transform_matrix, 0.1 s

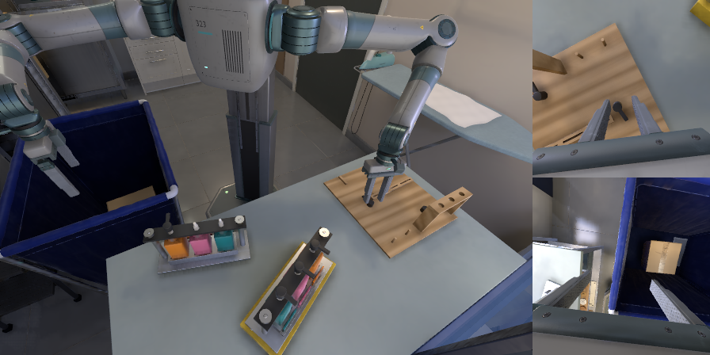R 565 -340 230, 0 0 -100, -70 -71 0, 128. L 215 608 71, 18 9 -98, 44 -90 0, 46. Base. Camera 865 381 789, -64 -20 -74, -30 95 1
right matrix: 0.710 -0.704 -0.001 0.565 -0.704 -0.710 -0.002 -0.340 0.000 0.002 -1.000 0.230; gripper: 0.128
left matrix: 0.881 0.438 0.182 0.215 0.429 -0.899 0.086 0.608 0.202 0.003 -0.979 0.071; gripper: 0.046
base: 0.000 0.000 0.000

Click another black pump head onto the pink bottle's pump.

right matrix: 0.710 -0.704 -0.002 0.565 -0.704 -0.710 -0.002 -0.340 0.000 0.003 -1.000 0.230
left matrix: 0.880 0.439 0.181 0.198 0.430 -0.899 0.089 0.617 0.202 -0.001 -0.979 0.058
